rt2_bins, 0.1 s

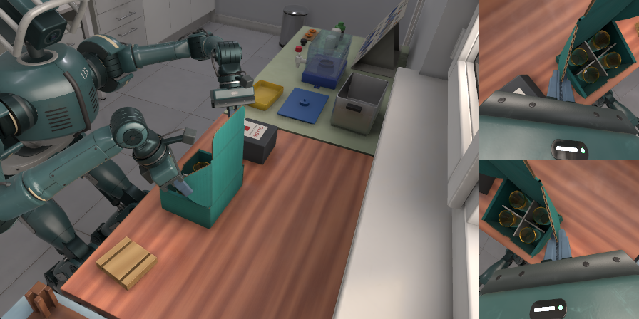R 573 -120 151, 32 34 -88, 74 -67 1, 2. L 571 134 150, 34 -34 -88, -72 -69 -1, 2. Base. Camera 923 -612 733, -32 70 -63, 89 45 5

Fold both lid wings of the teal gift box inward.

0 126 131 128 128 127 113 255 125 125 128 128 127 142 254 128 128 128
